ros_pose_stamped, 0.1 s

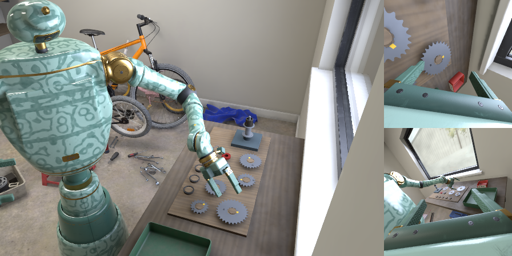R 401 -153 351, 7 99 -7, 98 -9 -19, 110. L 485 484 106, 64 25 -72, 69 23 69, 110. Base. Camera 1153 25 919, -75 35 -56, 43 90 0
right_pose: {position: {x: 0.4015, y: -0.1532, z: 0.3515}, orientation: {x: -0.582, y: -0.443, z: -0.453, w: 0.510}}
right_gripper: {position: 0.1100}
left_pose: {position: {x: 0.4848, y: 0.4839, z: 0.1057}, orientation: {x: 0.538, y: 0.757, z: 0.311, w: 0.205}}
left_gripper: {position: 0.1098}
base: {forward: 0.0000, left: 0.0000, turn_left: 0.000}

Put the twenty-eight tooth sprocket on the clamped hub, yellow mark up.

right_pose: {position: {x: 0.4016, y: -0.1532, z: 0.3514}, orientation: {x: -0.581, y: -0.443, z: -0.453, w: 0.510}}
left_pose: {position: {x: 0.4841, y: 0.4822, z: 0.1002}, orientation: {x: 0.535, y: 0.756, z: 0.312, w: 0.212}}
base: {forward: 0.0001, left: -0.0001, turn_left: 0.000}
